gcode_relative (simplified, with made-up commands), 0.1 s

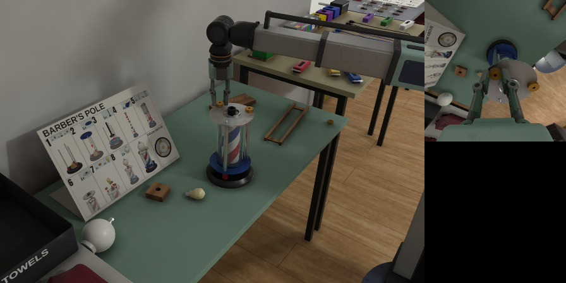R 278 -748 266, 0 0 -100, -67 74 0, 24. Base. Camera 1225 -81 893, -67 -49 -56, -59 80 0

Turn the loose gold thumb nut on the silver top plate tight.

G91 G1 X0.0 Y0.0 Z0.0 A0.0 B0.0 C-12.0 S11.8
